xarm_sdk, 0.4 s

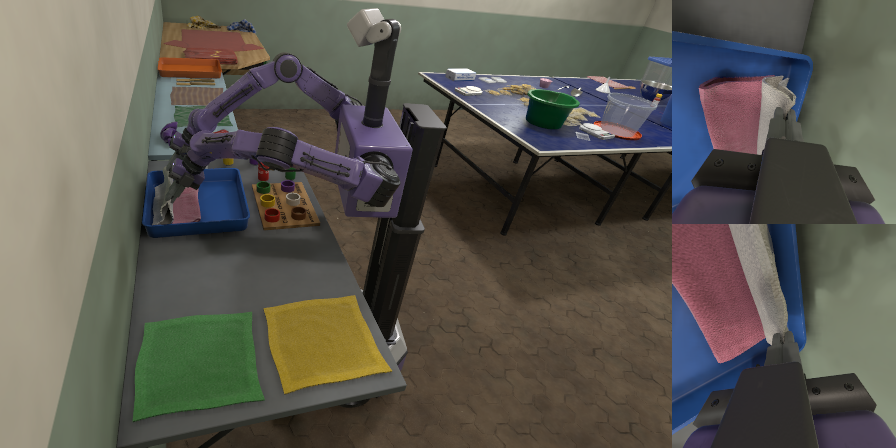R 704 -158 888, 56 10 -82, 81 14 57, 4. L 669 38 887, 56 10 -83, 81 15 56, 4. Base. Camera 368 1225 1632, -16 -81 -57, -99 12 11
right.set_servo_cartesian([704.3, -158.3, 887.9, 145.5, -0.1, 100.2])
right.set_gripper_position(39)
left.set_servo_cartesian([669.4, 37.8, 887.4, 145.7, 0.1, 100.1])
left.set_gripper_position(40)
base.move(0.0, 0.0, 0.0)

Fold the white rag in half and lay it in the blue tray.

right.set_servo_cartesian([673.0, -164.2, 859.5, 141.8, 0.0, 100.2])
right.set_gripper_position(0)
left.set_servo_cartesian([637.5, 31.8, 859.5, 141.8, 0.1, 100.1])
left.set_gripper_position(35)
